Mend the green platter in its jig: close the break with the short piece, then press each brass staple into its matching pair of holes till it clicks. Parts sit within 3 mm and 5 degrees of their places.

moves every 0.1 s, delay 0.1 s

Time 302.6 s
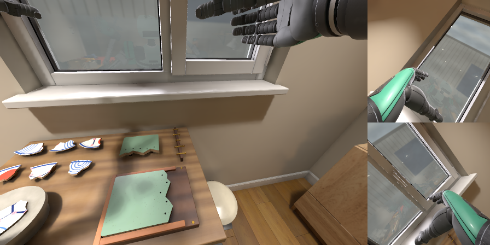C533 R515490316424515563563492577096t515488623i521606624m504606625r487607622l472604602e599540278 L424486321539499592584540464096t515512623i521394624m504394625r487393622l472396602e389571245

hold
B499497502
B497488508
B493475517
B490464524
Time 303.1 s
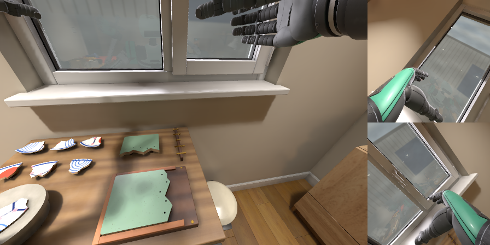C533 R514490316424515563563491577096t515488623i521606624m504606625r487607622l472604602e600539278 L424487321539499592585539464096t515512623i521394624m504394625r487393622l472396602e390571246

R506499498 L506497498 B489456529
B488451532
B487450534
B488452533
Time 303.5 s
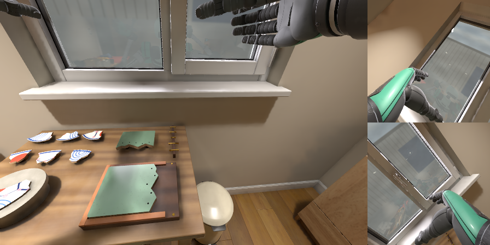C533 R515490316424515563563492577096t515488623i521606624m504606625r487607622l472604602e598539278 L424486321539499592584540464096t515512623i521394624m504394625r487393622l472396602e387571247

B489457530
B491464524
B494475517
B497487509
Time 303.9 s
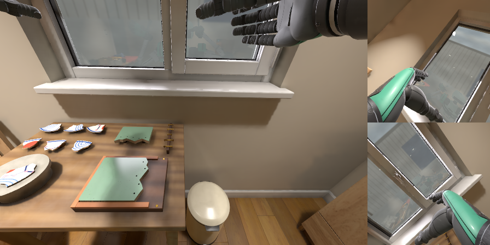C533 R515490316424514563563492577096t515488623i521606624m504606625r487607622l472604602e598540278 L424486321539499592584540464096t515512623i521394624m504394625r487393622l472396602e387571246

hold
hold
hold
hold
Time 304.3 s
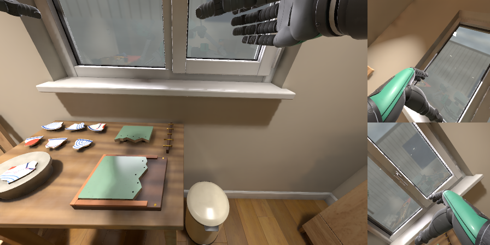C533 R515490316424515563563491577096t515488623i521606624m504606625r487607622l472604602e600540278 L424486321539499592585540464096t515512623i521394624m504394625r487393622l472396602e390571245

hold
hold
hold
hold
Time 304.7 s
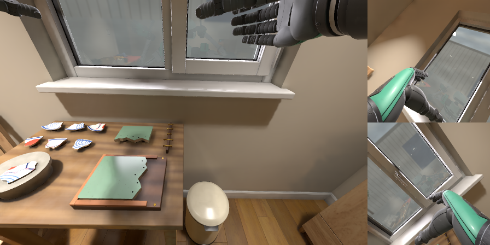C533 R515490316424515563563492577096t515488623i521606624m504606625r487607622l472604602e599539278 L424486321539499592584540464096t515512623i521394624m504394625r487393622l472396602e389571245

Rm500498500
Ri498500500m500481499r500489501l500498501
Ri496500500m500456485r500458494l502476507
Ri495500500m502446462r502437467l506446496
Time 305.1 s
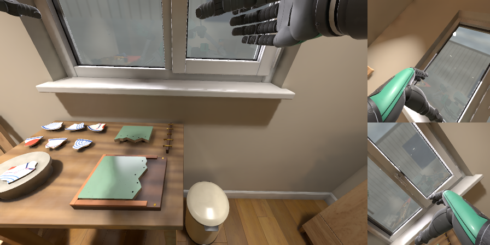C533 R515490316424515563563492577096t515488623i520606624m504593625r487598622l472602604e599540278 L424486321539499592584540464096t515512623i521394624m504394625r487393622l472396602e389571245

Rm502461457r503451448l507440468
Ri498500500m502484470l505463455
Rl501490466
Rm500499494
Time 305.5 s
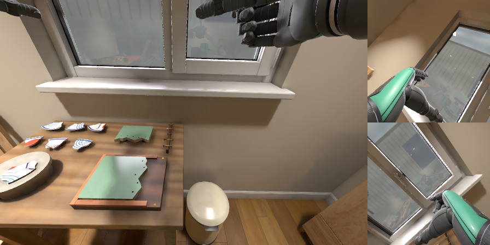C533 R515490316424515563563492577072t515488623i516605624m506544579r490539572l479537569e599540278 L424486321539499592584540464096t515512623i521394624m504394625r487393622l472396602e389571245

Ri500499500m500500496r500501495l500501494
R501503501499499498500t500506501i500494501m500500497 L501505502498501502500
R504508504497497495500t500511501i500489501 L503514505495503505500
R506515507495496491500t500512501i500486498 L505524508493505507500
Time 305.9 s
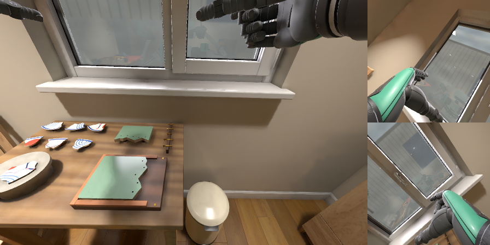C533 R515491316424517562562491578066t515492624i515601625m506544575r490540567l479539560e600540278 L424488322540502591583541462096t515512623i521394624m504394625r487393622l472396602e389571244

R508520509493495488500t500511499i500486492 L507532511490507509500
R508521511492494487500t500511493i500486484 L508536513488508511500
R508522511492493487500t500513485i501489486 L508537513488508512500e489497480
R508522511493494486500t500510484i501490491 L508537513489508511500e489495482
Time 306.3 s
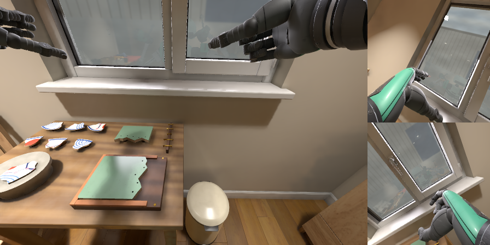C533 R518500320423536553553490584038t515508620i516580612m506544574r490540566l479539560e605542273 L428503327548522585572545448096t515512623i521394624m504394625r487393622l472396602e387573238

R509523511493494486500t500508489i501490497 L508537513488508511500e491494487
R508525512493494486500t501511496i501490500 L508537514488508511500e492492491
R507526513493494486500t502510498i501495500 L508536514488508511500e493491494
R507528513494494485500t502510499i501495500 L508537513488508512500
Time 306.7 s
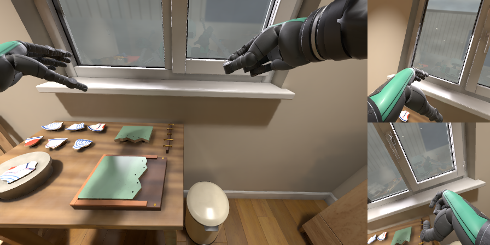C533 R522512325429557541543489590019t516522607i517568608m506544574r490540566l479539560e609543269 L431520333552544573558546432096t515512623i521394624m504394625r487393622l472396602e383570232

R507530514495494485500t501507500i500496500 L508537513488508512500
R506532514497495485500t500505500 L508536514489508511500
R505534515497495485500t500500499i501495498m500500499r500500499l500501499 L509536514489508511500
R505535516498495484500t500497500i500499500m500500501r499500500l500501500 L509537514488508511500
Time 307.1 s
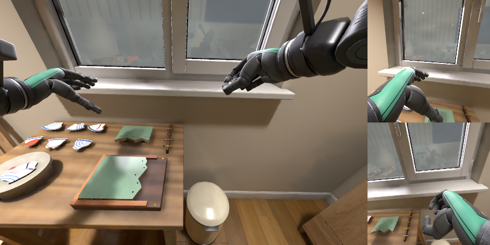C533 R525526331440574531532486594008t517531606i518564608m506544574r490540566l479539560e610545267 L435537338551564558541541419096t515512623i521394624m504394625r487393622l472396602e381567232

R505536517499495484500t500499500i500499500m500500501r499500500 L509537514488508511500
R504538516500495484500t500507498i501494498m500500498r500500498l501500499e501504498 L509537514489508512500
R504540516501495484500t500502500i500501500m500501500r501500500l501500500 L509536514489508512500
R504540517502494485500t500500501m500500501 L510536514489508511500
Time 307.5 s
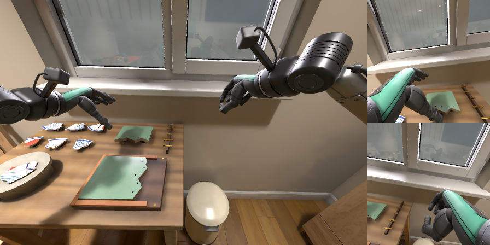C533 R528543338458587526521481596004t518532605i519559606m506543573r490540565l479539559e610548267 L439554344544581539524532408096t515512623i521394624m504394625r487393622l472396602e383566238

R503542517503494485500t500498501m500500501r500500501 L510537514488508511500
R503538515503496486500 L509533513490507510500
R502530512503497489500 L507526510492505508500
R501519508502498493500 L504517506495503506500
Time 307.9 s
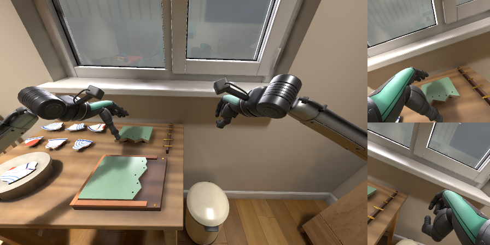C533 R530560345476593527509475596007t518531606i518563607m506544574r490540566l479539559e609551267 L442569349534592521509519402096t515512623i521394624m504394625r487393622l472396602e388567247

R500511504501499496500 L502509503497502503500
R500505502501499498500 L501504501
hold
L500500500
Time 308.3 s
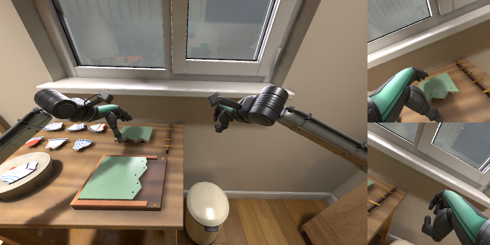C533 R530565347480594528506473596007t518531606i518563607m506544574r490540566l479539559e608553267 L443573350531594516506515401096t515512623i521394624m504394625r487393622l472396602e391567251

L500500500500500501500
hold
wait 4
R500499499 L500498499
hold
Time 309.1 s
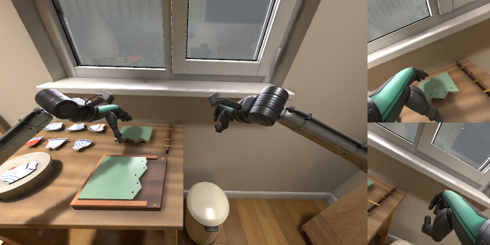C533 R530565347480594528506473596007t518531606i518563607m506544574r490540566l479539559e608553267 L443574350530594516506515401096t515512623i521394624m504394625r487393622l472396602e391567251

L500499500
hold
hold
L498505509497501500500t500497501i500503501m500503500r500503500l500502501
L496511520494503500500t500495501m500502500r500504500l500503502
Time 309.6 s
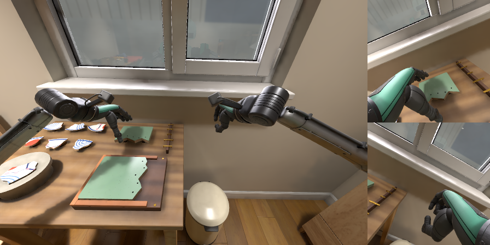C533 R530565347480594528506473596007t518531606i518563607m506544574r490540566l479539559e608553267 L443573350530594516506515401096t515512623i521394624m504394625r487393622l472396602e391567251

L494518529492504500500t500482504i500509503m500505501l500502501
L492523531491504500500t500495501i500503501m500501500
L494523523493503500500t500504499i500499500m500501500
L497520512
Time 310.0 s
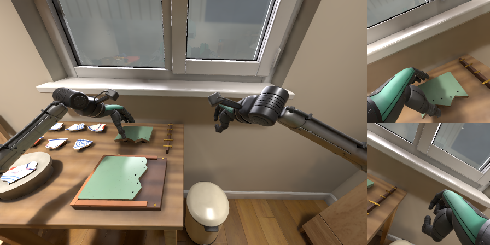C533 R530565347480594528506473596007t518531606i518563607m506544574r490540566l479539559e608553267 L441581361531595503501503400086t515500626i521401626m504398626r488397622l472399604e398566260

L499514504499500500500
L499509500500500500500
L500504500
L500502500
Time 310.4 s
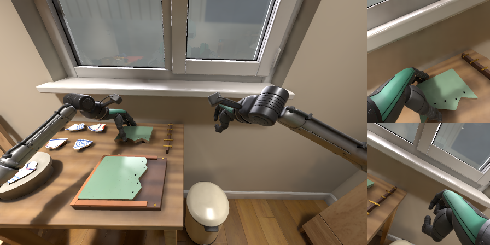C533 R530564347480594528506473596007t518531606i518563607m506544574r490540566l479539559e608553267 L440587364531595499499500400095t515508624i521399626m504398626r488397622l472398604e401567262

hold
Lt500496501i500499500m500502500r500503500l500499500
Lt500491501i500505500m500508500r500508500l500503502
Lt500490500i500509500m500511500r500511500l500507503
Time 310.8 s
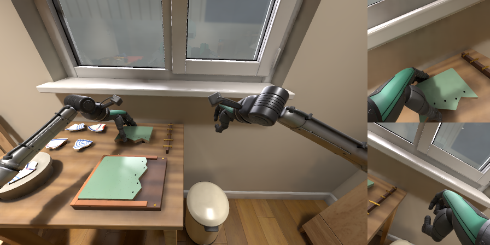C533 R530565347480594528506473596007t518531606i518563607m506544574r490540566l479539559e608553267 L440588364531595500499500400094t515508624i521399626m504398626r488398622l472398603e401567262

Lt500499500i500504500m500499500r500503500l500505502
Lt500494502i500499501m500498500r500499500
Lt500476502i500506502m500502500
Lt501460499i499517502m500509500r500504500
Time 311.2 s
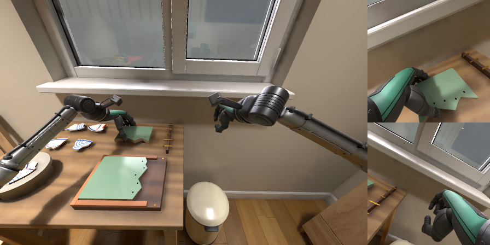C533 R530565347480594528506473596007t518531606i518563607m506544574r490540566l479539559e608553267 L440588364531595500499500400084t516502625i521404626m504402626r488404622l472404606e401567261

Lt501462497i499519502m500509500r500507501
Lt502464496i499521501m500511500r500508501l500501501
hold
Lt501464496
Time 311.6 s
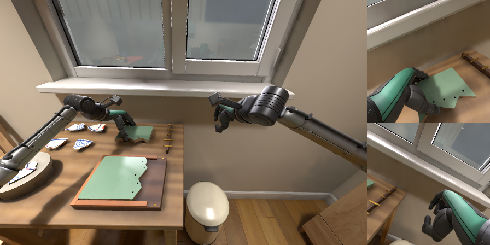C533 R530565347480594528506473596007t518531606i518563607m506544574r490540566l479539559e608553267 L440588364531595500499500400078t516496626i521404627m504403626r487404622l472403606e401567262

hold
hold
L500494500500501500500
L501487499500502500500
L503476497500506500500i500520501l501502501
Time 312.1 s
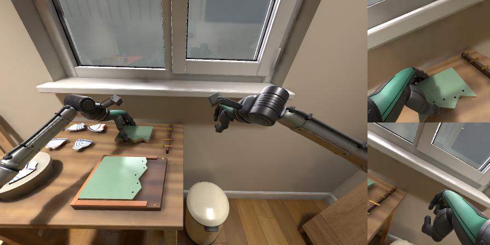C533 R530565347480594528506473596007t518531606i518563607m506544574r490540566l479539559e608553267 L440588364531595500499500400077t516497626i520405627m504404626r487404622l472404607e401567262

L507470493500510500500
L513475487500514500500
L519485481500517499500e496496500
L521491479500518499500
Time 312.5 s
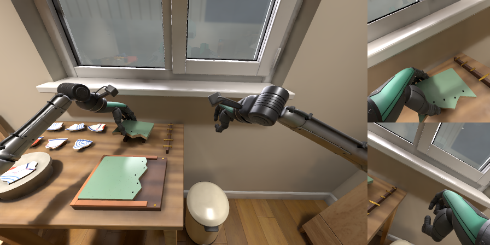C533 R530564347480594528506473596007t518531606i518563607m506544574r490540566l479539559e608553267 L443578361530595496485500401077t516497626i520405627m504404626r487404622l472405607e401563263

L521493478500518500500
L522493478501518500500
L522494477500518499500t499463496l500501501
L522495477500518499500
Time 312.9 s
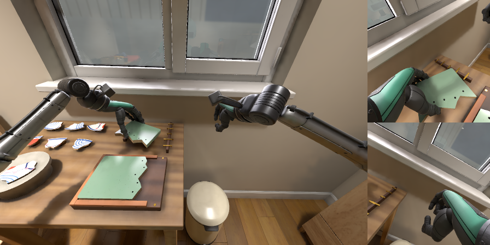C533 R530564347480594528506473596007t518531606i518563607m506544574r490540566l479539559e608553267 L452575351527596489459501409077t516497626i521405627m504404626r487404622l472405607e400563263

L522495478500518500500
L522495478499518500500l500499499
L522495479499518500500
L521497480500518499500
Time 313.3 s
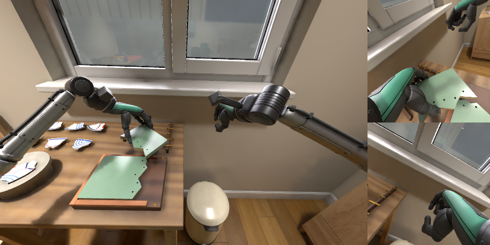C533 R530564347480594528506473596007t518531606i518563607m506544574r490540566l479539559e608553267 L461574341523596482436501423077t516497626i521405627m504404626r487404622l471405607e402564264

L519499481500518499500
L517500482500518500500
L517500483500518500500
L518500483500518500500
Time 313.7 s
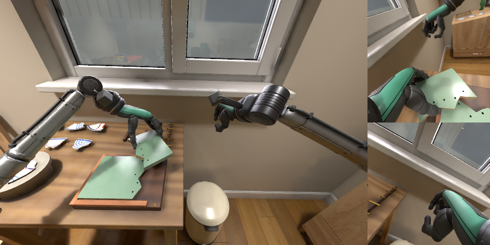C533 R530564347480594528506473596007t518531606i518563607m506544574r490540566l479539559e608553267 L470574333517596477418501443077t516497626i521405627m504404626r487404622l471405607e405565266

L517501483499518500500
L517501483499518500500
L517501483500517500500
L518500483500517500500
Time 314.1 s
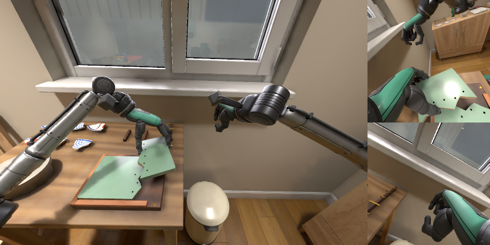C533 R530564347480594528506473596007t518531606i518563607m506544574r490540566l479539559e608553267 L477575326510596473406500467077t516497626i521405627m504404626r487404622l471405607e410565269

L517501483500518500500
L514502485500515500500
L511503489500511500500
L507504493499508500500
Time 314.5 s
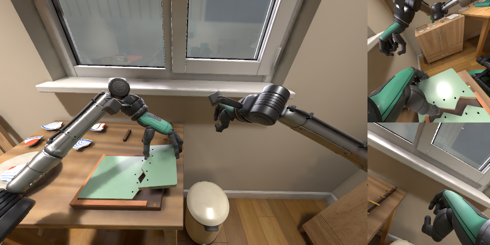C533 R530564347480594528506473596007t518531606i518563607m506544574r490540566l479539559e608553267 L484576319503596472400500491077t515497626i521405627m504404626r487404622l471405607e415566271

L504503496499505500500
hold
L500499499
L500498499
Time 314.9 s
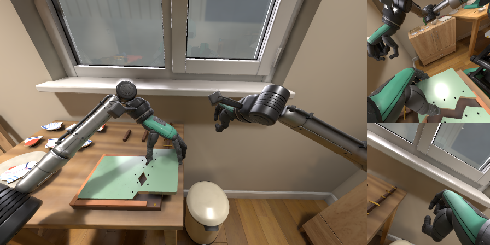C533 R530564347480594528506473596007t518531606i518563607m506544574r490540566l479539559e608553267 L486578317500596472400500500077t515497626i521405627m504404626r487404622l471405607e417566272

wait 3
L500503498501500500500
L500508496502500500500
L499509497
L499508498
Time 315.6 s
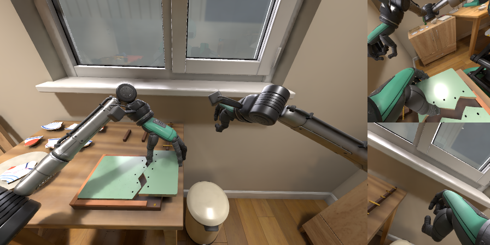C533 R530564347480594528506473596007t518531606i518563607m506544574r490540566l479539559e608553267 L486580316500596473400500500077t515497626i521405627m504404626r487404622l471405607e416568270

L500505498
L500503497499500500500t498463496i501520501m501510500r501506500l500498499
L500503498496500500500
L500505500494500500500
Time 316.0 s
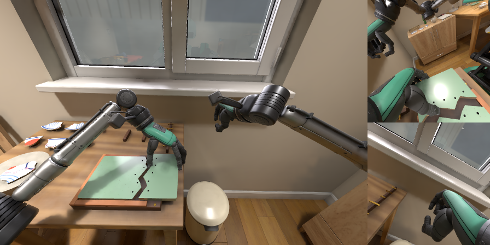C533 R530564347480594528506473596007t518531606i518563607m506544574r490540566l479539559e608553267 L485583315500596473400500499077t515497626i521405627m504404626r487404622l471405607e416569269

L500505501494500500500
L500505502496500500500t502463496i499519501r500508501
L500502501498500500500
L500500500499500500500
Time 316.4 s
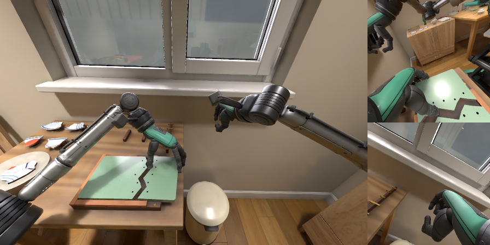C533 R530564347480594528506473596007t518531606i518563607m506544574r490540566l479539559e608553267 L485586315500594466400500499077t514497626i522405627m504404626r488404621l472405607e417570270

hold
hold
L501499500t501481500i500510501m500505500r500504500l500499500
L502499500500500501500t500500501i500501500m500501500r500500501l500499500
L502498500500500502500t500499500i500499500m500499500r500499500
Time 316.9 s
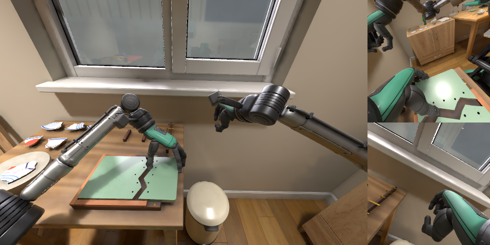C533 R530564347480594528506473596007t518531606i518563607m506544574r490540566l479539559e608553267 L486586315500594466400500499079t514498626i521405627m504404626r488404621l471404607e418570270

L502498500500500502500t500498500i500500501m500499500r500500499l500501500
L502498500500500502500t501505499i500497499r500499500l501498499e500495502
L502498500500500502500t501500500i500500499m500502499r500504500l501501500
L501496499500500506500t501494501i500503500m500503500
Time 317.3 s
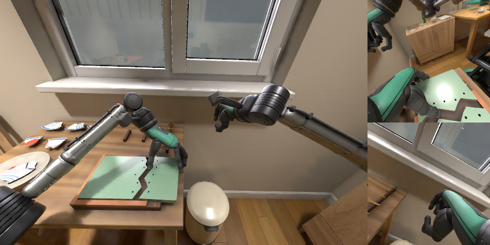C533 R530564347480594528506473596007t518531606i518563607m506544574r490540566l479539559e608553267 L486586316497594466400497499084t515503625i521404627m504403626r488403621l472405607e418569271

L501496499500500510500t500486502i500505500m500504500
L499495500500500510500t500485502i500504500r500503500
L497497500500500507500t500490501i500502499
L491498499t500497500i500500499r500502500
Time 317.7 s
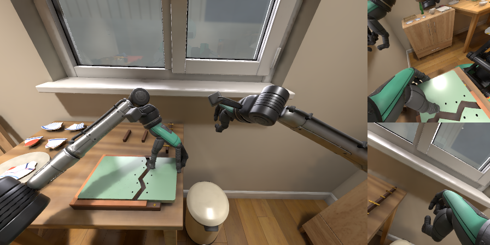C533 R530564347480594528506473596007t518531606i518563607m506544574r490540566l479539559e608553267 L486584316486593466401485499067t515491627i521410628m504408625r488408621l473409609e420565273

L487499499500500501500t500515497i500490497m500494500r500493500l499493497e489495498
L486499499i501488496e486493498
L488500499i501488495l500497499e488493498
L492500499i501490495l500497499
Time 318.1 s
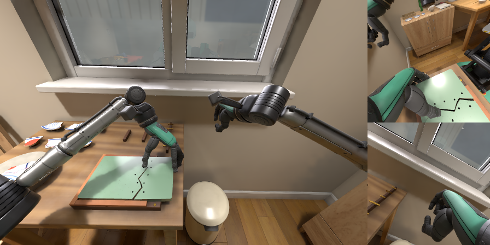C533 R530564347480594528506473596007t518531606i518563607m506544574r490540566l479539559e608553267 L482584315484593466401483499085t515502625i521402627m504402625r488402621l473405607e417563273

R500499500 L495500500t500501500i500498497l499496498
L496500500i500504501m500502500l499496498
Lr500502501
Li500504502m500504500
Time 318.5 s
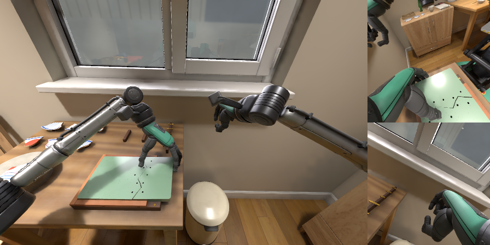C533 R530564347480594528506473596007t518531606i518563607m506544574r490540566l479539559e608553267 L480584315484593466401483500090t515504624i521399624m504399625r488399621l473401605e415562273

Li500503501r500504501
Li500503501m499505500l499500500
Li500504501m499506500r499505501l500501500
hold
L498498500t500503500i500500501m500502501r500501501l500497499
L500495500l499497499
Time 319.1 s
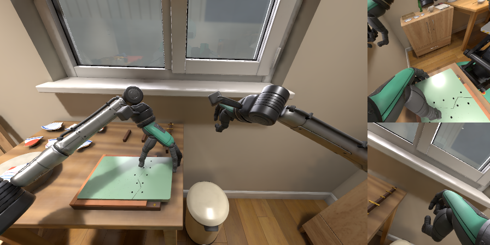C533 R530564347480594528506473596007t518531606i518563607m506544574r490540566l479539559e608553267 L480584315484593466401483500089t515505624i521401625m504400625r487400622l473403606e415562273

L499487500501498500500l499497498
L495477500503496498500i500499500r500501500l499497499
L485469498505494497500
L473466495506491496500m500498500r500499499
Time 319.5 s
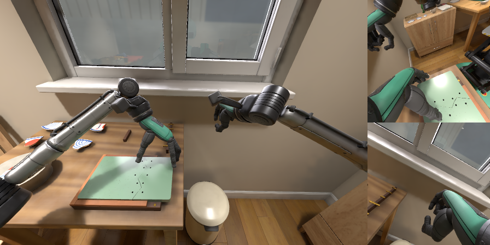C533 R530564347480594528506473596007t518531606i518563607m506544574r490540566l479539559e608553267 L479577315487594468401485495092t515507624i521399626m504401626r487400622l472399604e414560273

L463470490508489495500r500498499
L456479485509488494500
R493502499499500499500 L453485482509488494500r500499500
R482506498497500498500 L452488482508488495500
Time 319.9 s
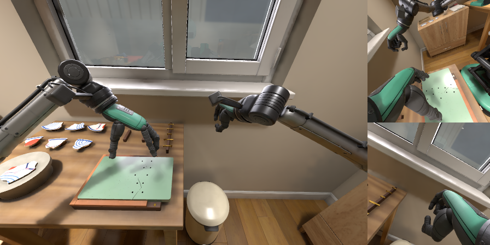C533 R530564347480594528506473596007t518531606i518563607m506544574r490540566l479539559e608553267 L463566311499598479403494478094t515508624i521399626m504399626r487399621l472398604e399560264

R469510498494500496500e474503525 L452489482508488495500e458494449
R458514497492500494500e463503532 L452489482508488494500
R454515497492500493500e458503531 L453489482508488494500
R456515496492499494500 L456491483507489495500
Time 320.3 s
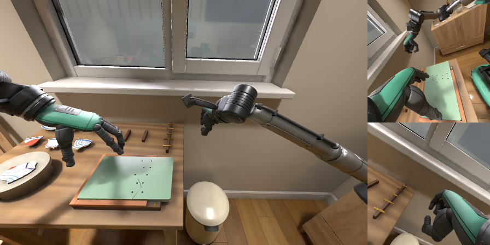C533 R516569346486597518504482598008t518531606i518563607m506544574r490540566l479539559e598554276 L443561304510599493408507460094t515508624i521399626m504399626r487398621l472398604e381558241

R462513497493499495500 L461492484506490496500
R473511498495500496500 L473494488504493497500
R482507498497500497500 L485495493503496499500e493468469
R487506499498500498500 L490496495502498499500e499498486
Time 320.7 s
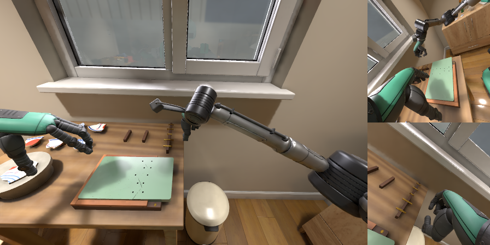C533 R502575345493599509503491600008t518531606i518563607m506544574r490540566l479539559e582556286 L429558299516599503415515450094t515508624i521399626m504399626r487398622l472398604e371545217

R488506499498500498500 L487497495502497498500e503525493
R487505499498500499500 L483497494503496498500
R486506499497500499500 L484497494502496499500
R486507499497500498500 L485496494502496499500
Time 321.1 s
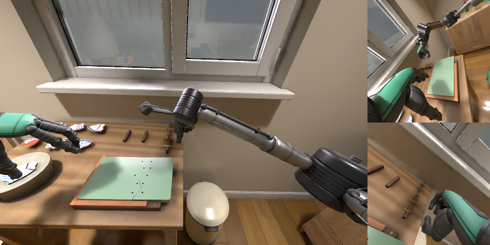C533 R496578344496600506502495600008t518531606i518563607m506544574r490540566l479539559e576556288 L423557297518598508418520447094t515508624i521399626m504399626r487398622l472398604e372551212

R483511499497499497500 L482495493503495498500
R482515498497499497500 L478495491504494498500
R486512498 L482496492503495499500
R492507499499500499500 L490498495502498499500
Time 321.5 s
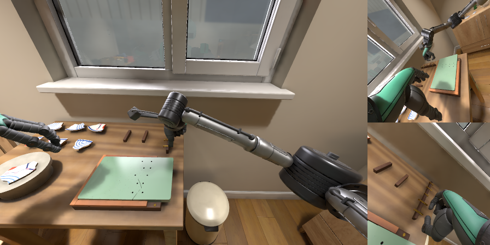C533 R489583343500600501501499600008t518531606i518563607m506544574r490540566l479539559e568557290 L415555294520597515423525441094t515508624i521399626m504399626r487398622l472398604e376563209

hold
L500499500500500500500
hold
hold
